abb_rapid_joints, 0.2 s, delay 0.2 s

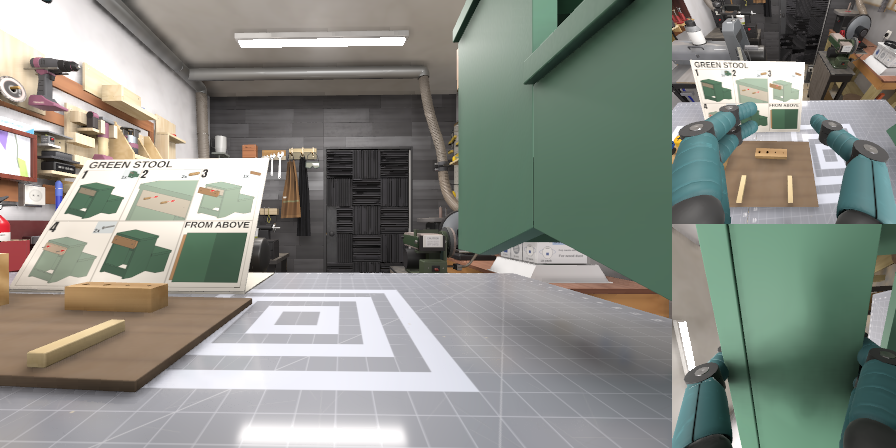R joints 104 76 -58 133 -156 74 85, 547 -140 1320, 98 17 6, 6 1 -100, 94, tips 0 -52 150, 12 54 144, -12 64 147. L joints 96 135 -25 138 -84 79 -28, 332 390 1328, 85 30 -42, 33 -94 -1, 59, tips 0 38 145, 12 -37 147, -12 -37 146. Torso joints 461. Base. Head 25 0. Camera 190 38 1080, 91 42 0, 42 -91 0
T_ROB_R: MoveAbsJ [103.9,75.9,-58.3,133.2,-156.5,74.1,84.8], vmax, fine, tool0;
T_ROB_R: g_MoveTo 93.5;
T_ROB_R: Set_thumb [0.0,-51.9,149.9];
T_ROB_R: Set_index [11.5,53.9,144.3];
T_ROB_R: Set_middle [-11.5,63.6,147.0];
T_ROB_L: MoveAbsJ [95.6,134.5,-25.3,137.7,-83.9,79.2,-28.4], vmax, fine, tool0;
T_ROB_L: g_MoveTo 58.7;
T_ROB_L: Set_thumb [0.0,38.4,145.1];
T_ROB_L: Set_index [11.5,-37.3,146.6];
T_ROB_L: Set_middle [-11.5,-37.4,146.4];
Set_torso [460.5];
Set_base [0.0,0.0,0.0];
Set_head [25.1,0.0];

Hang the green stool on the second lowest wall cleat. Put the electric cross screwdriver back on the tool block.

T_ROB_R: MoveAbsJ [104.7,75.7,-57.8,133.1,-155.9,74.4,84.3], vmax, fine, tool0;
T_ROB_R: g_MoveTo 78.6;
T_ROB_R: Set_thumb [0.0,-25.0,149.7];
T_ROB_R: Set_index [11.5,22.8,145.4];
T_ROB_R: Set_middle [-11.5,34.6,152.8];
T_ROB_L: MoveAbsJ [96.4,135.2,-26.3,138.1,-83.6,78.7,-28.7], vmax, fine, tool0;
T_ROB_L: g_MoveTo 58.9;
T_ROB_L: Set_thumb [0.0,38.6,145.1];
T_ROB_L: Set_index [11.5,-38.2,146.6];
T_ROB_L: Set_middle [-11.5,-38.3,146.4];
Set_torso [461.8];
Set_base [-3.5,2.1,1.2];
Set_head [25.0,0.1];
